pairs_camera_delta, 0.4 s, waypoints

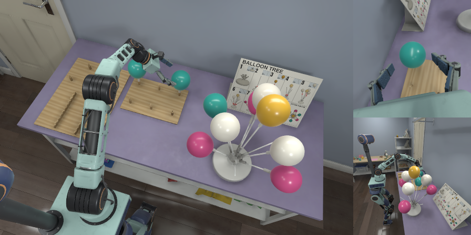R -24 -225 1295, 65 28 71, 14 87 -47, 118. Base. Camera 1225, 5 -49 -87

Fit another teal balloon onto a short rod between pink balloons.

position x=+51 y=+24 z=+54 rotation rx=-0.1 ry=-0.2 rz=-0.3 | base forward=+0 left=+0 turn_left=+0.0
